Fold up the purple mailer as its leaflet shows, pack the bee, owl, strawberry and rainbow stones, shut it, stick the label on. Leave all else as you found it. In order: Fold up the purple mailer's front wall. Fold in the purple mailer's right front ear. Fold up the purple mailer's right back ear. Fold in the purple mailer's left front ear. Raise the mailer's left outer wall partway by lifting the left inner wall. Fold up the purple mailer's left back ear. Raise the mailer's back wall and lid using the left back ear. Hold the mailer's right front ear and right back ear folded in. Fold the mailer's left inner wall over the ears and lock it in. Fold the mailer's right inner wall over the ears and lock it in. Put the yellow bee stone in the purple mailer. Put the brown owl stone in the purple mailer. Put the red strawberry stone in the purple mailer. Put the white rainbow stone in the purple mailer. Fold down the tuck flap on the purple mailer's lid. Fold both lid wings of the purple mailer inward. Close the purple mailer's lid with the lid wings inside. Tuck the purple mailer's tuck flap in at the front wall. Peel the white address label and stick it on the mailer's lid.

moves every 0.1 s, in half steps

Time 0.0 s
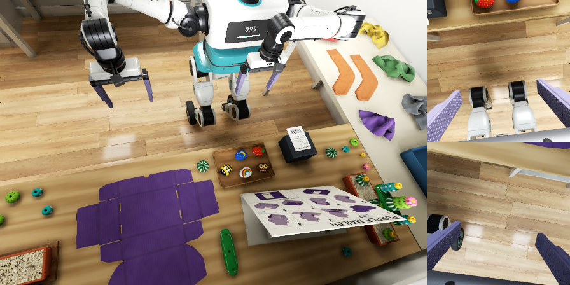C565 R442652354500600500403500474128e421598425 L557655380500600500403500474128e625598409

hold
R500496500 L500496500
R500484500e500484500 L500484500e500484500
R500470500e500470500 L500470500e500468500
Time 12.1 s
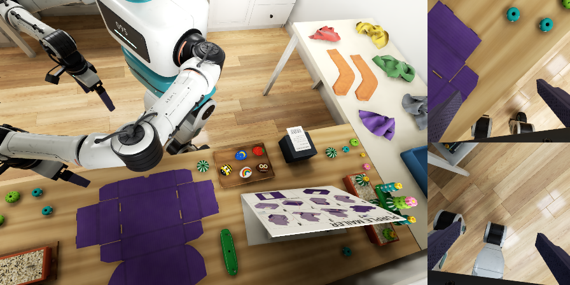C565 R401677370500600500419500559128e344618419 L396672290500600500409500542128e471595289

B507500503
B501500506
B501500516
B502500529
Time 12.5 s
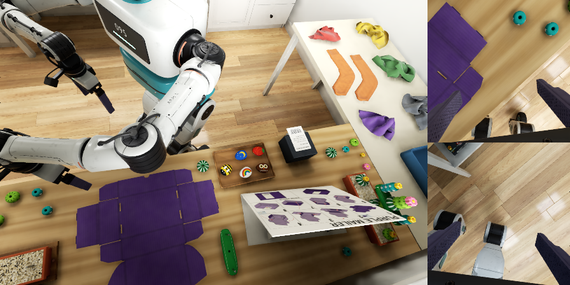C565 R401677367500600500417500556128e342618414 L399672287500600500408500539128e473595287

L502502496 B503500541
B504500551
B505500560
B506501567
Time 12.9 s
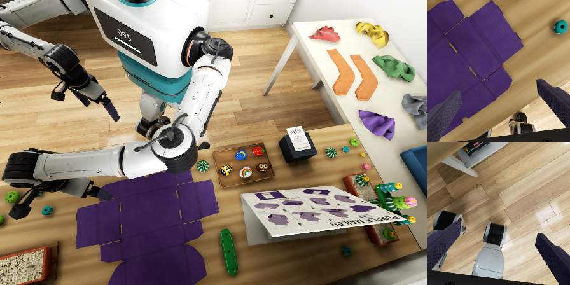C565 R408677355500600500409500542128e342618394 L419672276500600500403500523128e490595288

R502500499 L503500500 B506501573
R502500499500498500500 L503500500 B506500576
B506500576
B506500575
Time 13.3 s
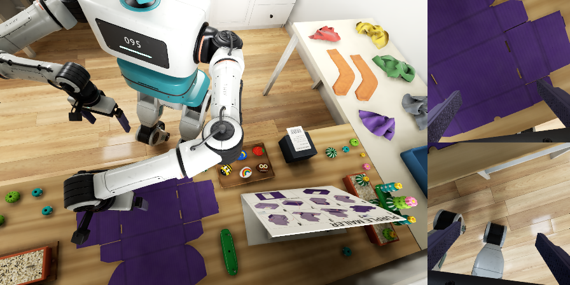C565 R420677340500600500402500519128e346618363 L449672266500600500400500501128e515595293

B505500571
B505500566
B505501558
B504501549
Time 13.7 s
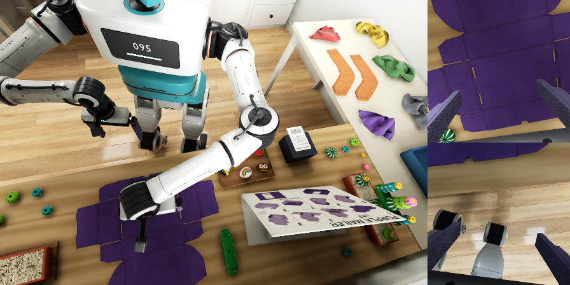C565 R432677330500600500400500500128e356618337 L475672263500600500402500481128e535595303

B503500538
L497498500 B502500527
B501500514
R497500500500502500500 L497500500
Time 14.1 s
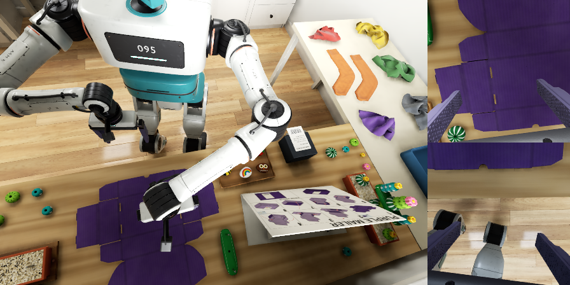C565 R437677327500600500400500493128e362618327 L484672263500600500403500475128e543595308

hold
L498500501
hold
hold
R497520500500500500468 L499540498
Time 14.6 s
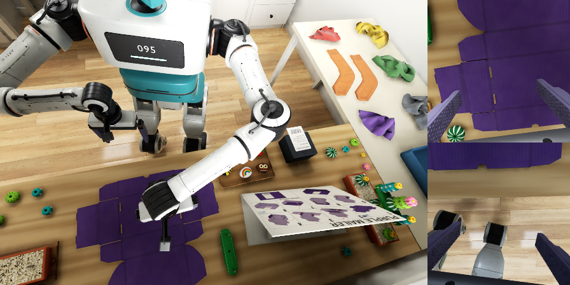C565 R436677327500600500400500494128e362618327 L483672263500600500403500475128e543595308

R497538500500502500460 L497580497500502500500
R496546498500502500460 L499596496500504500500
R497546497500502500460 L499590496
R497546500500502500460 L497578497500502500500
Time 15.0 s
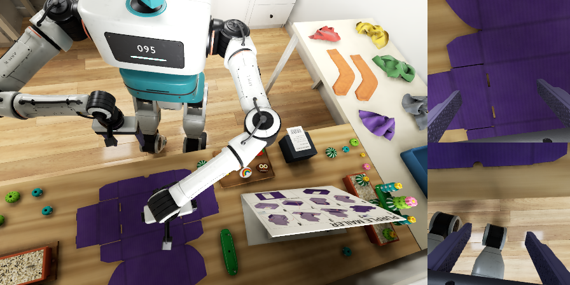C565 R436686327500600500400500496084e361623329 L483690262500600500403500476128e540605307

R497546500500500500460 L499562498
R497546500500500500460 L499546498
R497542500500502500460 L500536500
R499524498499502498476 L500530500
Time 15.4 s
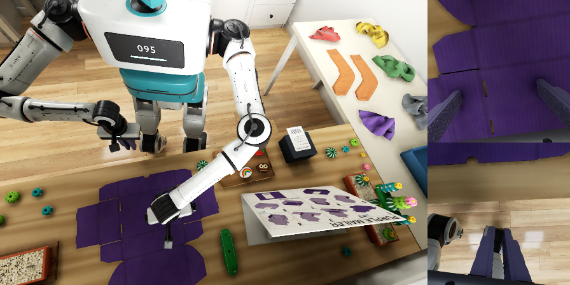C565 R435696327500600500400500496002e360627331 L483702262500600500403500477128e538611307

R499508498 L500528500
L500518500
L498518501
L487518503500506500500
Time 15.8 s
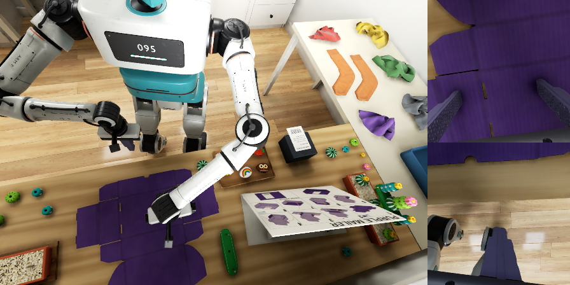C565 R435697327500600500400500497000e360628332 L483703262500600500403500477128e537612307

L472518507500510500500
L463518512500514500500
L460518520503514500500
L464518525503512500500
